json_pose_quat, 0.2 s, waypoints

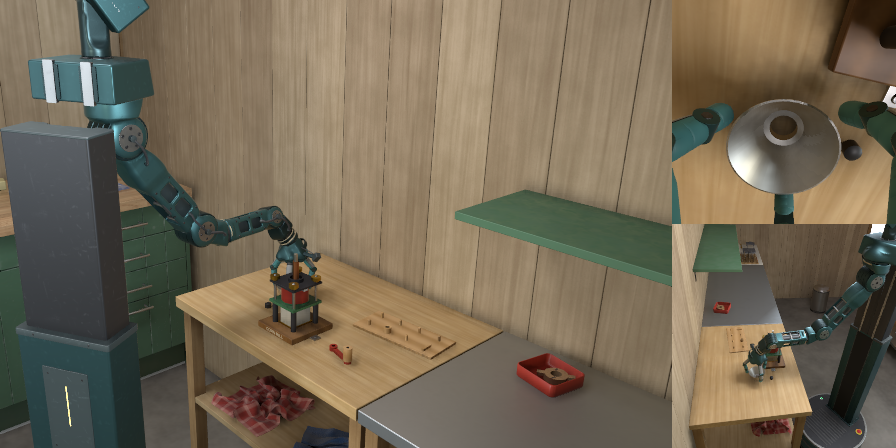R 558 -236 897, -1 0 -100, -69 72 0, 98, tips 0 -55 153, 50 29 153, -51 29 153. Base. Camera -1236 -938 1766, 90 28 -33, 31 -95 2
{"arm": {"position": [0.558, -0.236, 0.897], "rotation": [0.003, 0.371, -0.928, 0.000], "gripper": 0.098, "thumb": [0.000, -0.055, 0.153], "index": [0.050, 0.029, 0.153], "middle": [-0.051, 0.029, 0.153]}, "base": [0.000, 0.000, 0.000]}

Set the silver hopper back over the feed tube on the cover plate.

{"arm": {"gripper": 0.081, "thumb": [0.000, -0.049, 0.153], "index": [0.040, 0.023, 0.153], "middle": [-0.041, 0.023, 0.153]}}
